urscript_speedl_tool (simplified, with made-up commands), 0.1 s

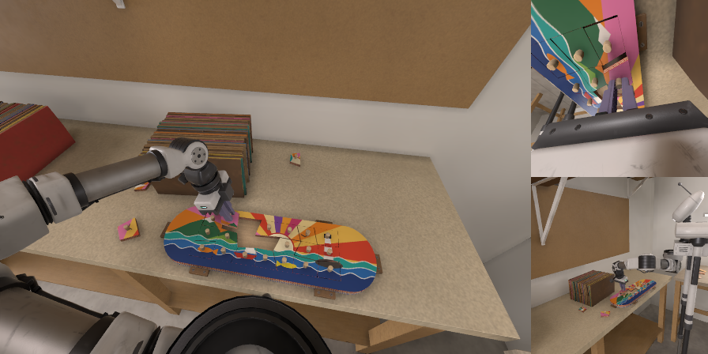R -103 531 351, 28 96 -6, 21 0 98, 10. Base. Head -10 47. Camera 594, 0 73 68, 100 0 0

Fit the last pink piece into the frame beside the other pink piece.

speedl(in_tool([0.003, -0.004, 0.007, 0.00, 0.00, 0.00]), a=5)
rq_move(255)
set_base([0.000, 0.000, 0.00])
set_head([0.00, 0.00])
